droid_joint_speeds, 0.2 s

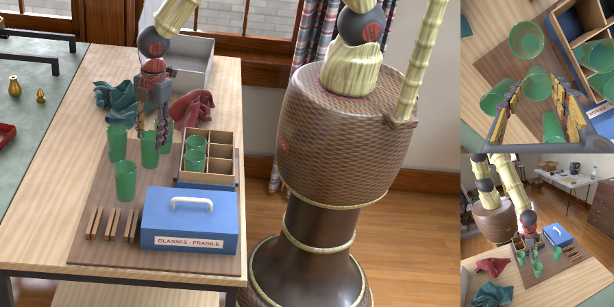R joints 5 24 36 87 0 32 -45, 596 -49 867, 0 0 -100, -64 77 0, 55. Torso joints 261. Camera 928 1211 1729, -34 -75 -57, -93 35 11

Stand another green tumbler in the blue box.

[0.00, -0.07, -0.03, 0.03, 0.00, 0.06, 0.00, 0.60, 0.000]
